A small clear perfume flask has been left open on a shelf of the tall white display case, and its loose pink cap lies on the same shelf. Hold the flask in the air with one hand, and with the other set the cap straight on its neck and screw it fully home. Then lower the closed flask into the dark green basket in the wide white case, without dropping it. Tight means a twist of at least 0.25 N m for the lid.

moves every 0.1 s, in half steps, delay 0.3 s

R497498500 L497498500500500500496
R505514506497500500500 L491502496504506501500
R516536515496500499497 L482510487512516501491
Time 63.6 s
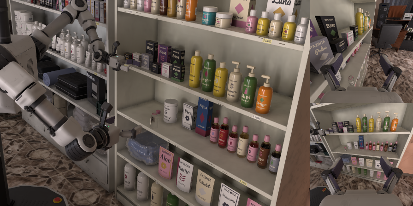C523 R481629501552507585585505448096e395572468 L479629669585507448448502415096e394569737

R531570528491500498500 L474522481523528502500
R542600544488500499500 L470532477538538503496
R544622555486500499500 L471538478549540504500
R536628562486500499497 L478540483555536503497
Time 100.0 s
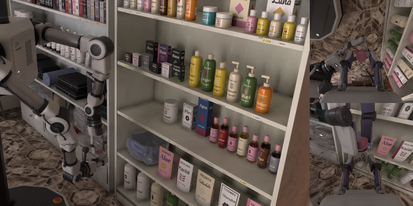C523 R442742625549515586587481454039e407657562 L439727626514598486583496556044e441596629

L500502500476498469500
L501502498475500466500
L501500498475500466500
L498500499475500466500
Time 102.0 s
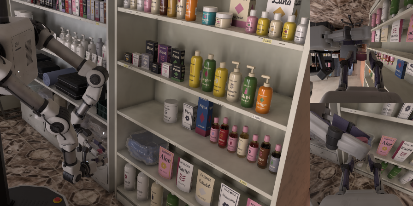C523 R442742625549515586587481454039e407657562 L439729625575536444559503581044e433639653

hold
hold
hold
R498498499500500500537
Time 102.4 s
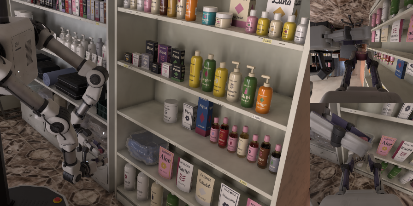C523 R442742625549515586587481454039e407657562 L439729625575536444559503581026e433639653

hold
hold
hold
hold
hold
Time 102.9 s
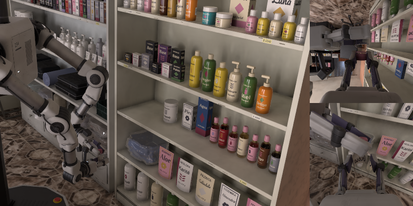C523 R442742625549515586587481454061e407657562 L439729625575536444559503581026e433639653

R493496490 L504498511501496498500
R482492474 L515498534501490498500
R472486454 L525494566503482500500
R461478439 L529490594505474504500
R457464431 L523484612505468506500
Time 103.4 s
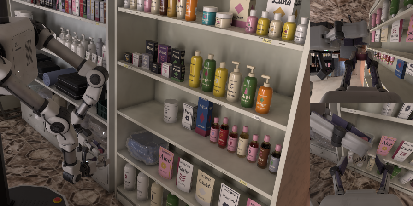C523 R441742624549515586587481454076e407657561 L440729626575536445558503581026e433639653

R461446436 L512480618506464509500
R466434445 L498476620506462512500
R470434453 L485472621504460515500
R476444462 L476468616504460515500
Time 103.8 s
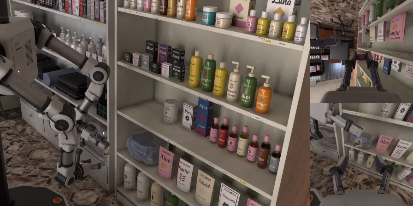C523 R435738613550516585586481453076e414652556 L445727643582539458545502589026e435637663

R483458472 L468466613504460515500
R489472484 L462466611502460514500
R493486492 L456466609502458511500
L454464605502458511500
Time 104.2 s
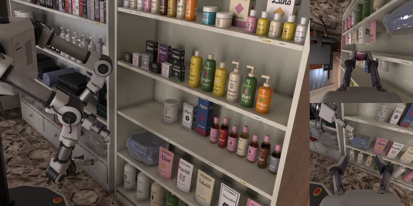C523 R429726603550516585586481453076e423642552 L442722666586548481521503598026e437630677

L451464606503458510500
L450464600502458507500
L449464599502456504500
L449462599503456502500
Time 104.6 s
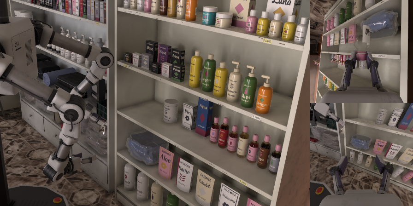C523 R428723601549516586587481454076e424639551 L434716688583556504493502600026e436624693

L450464597504456501500
L453464597504456498500
L455464597505458494500
L459466599507458490500
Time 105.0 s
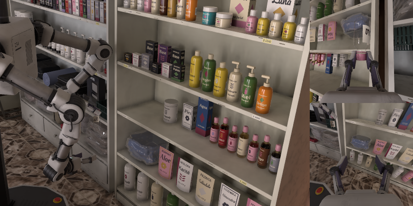C523 R428723601549515586587481454076e424640550 L424709707576559527465501594026e431618709

L465468601510460487500
L476470599514464485500
L487474595516468482500
L500480580516476482500
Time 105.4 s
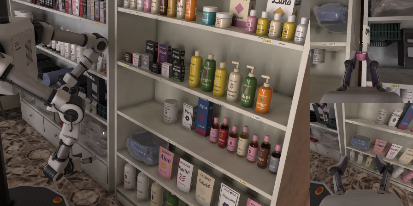C523 R428723601549515586587481454076e424640550 L415703726567556549441500580026e422612724

L510486560515486486500
L511490538512492491500
L507494518
L502496504502500497500
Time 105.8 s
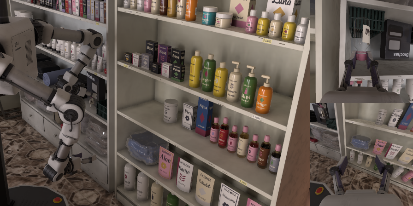C523 R428723601549515586587481454076e424640550 L412698745560544567425501566026e415609732

hold
hold
hold
hold
